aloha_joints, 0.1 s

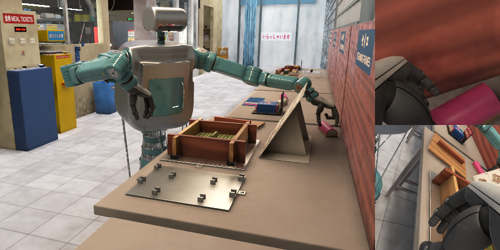R joints 88 59 -68 85 118 -91 -74, 492 -303 147, 0 0 -100, -19 98 0, 24, tips 15 27 124, 21 66 125, 4 66 125. L joints 71 49 -49 44 47 -45 54, 686 578 40, 31 -16 -94, -61 -79 -7, 38, tips 15 -10 125, 15 -83 126, 6 -44 75. Torso joints 233. Base. Camera 1740 -884 456, -82 52 -25, 54 84 0
[1.244, 0.855, -0.856, 0.762, 0.822, -0.792, 0.941, 0.40, 0.015, -0.010, 0.125, 0.015, -0.083, 0.126, 0.006, -0.044, 0.075, 1.539, 1.036, -1.183, 1.481, 2.068, -1.582, -1.286, 0.25, 0.015, 0.027, 0.124, 0.021, 0.066, 0.125, 0.004, 0.066, 0.125, 0.233, 0.000, 0.000, 0.000]

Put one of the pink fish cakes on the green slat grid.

[1.225, 0.829, -0.853, 0.713, 0.820, -0.747, 0.929, 0.36, 0.015, -0.014, 0.125, 0.015, -0.080, 0.126, 0.006, -0.044, 0.075, 1.539, 1.036, -1.183, 1.481, 2.068, -1.582, -1.286, 0.25, 0.015, 0.027, 0.124, 0.021, 0.066, 0.125, 0.004, 0.066, 0.125, 0.233, 0.000, 0.000, 0.000]
